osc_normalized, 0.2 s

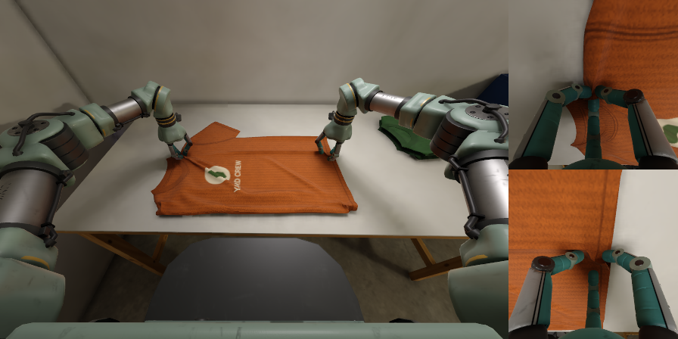R 618 -297 821, -1 0 -100, -51 -86 0, 34, tips 0 -25 147, 21 12 147, -21 13 147. L 620 297 814, 0 0 -100, 49 -87 0, 3, tips 0 11 144, 8 -5 143, -8 -4 143. Base. Head 0 48. Camera 106 0 1299, 67 0 -75, 0 -100 0

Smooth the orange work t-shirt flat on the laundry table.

[-0.004, 0.003, 0.005, 0.000, 0.000, 0.000, 0.47, 0.000, -0.010, 0.000, 0.009, 0.005, 0.000, -0.010, 0.006, 0.000, 0.000, 0.000, 0.000, 0.000, 0.000, 0.000, 0.88, 0.000, 0.000, 0.000, 0.000, 0.000, 0.000, 0.000, 0.000, 0.000, 0.000, 0.000, 0.000, 0.000, 0.000]
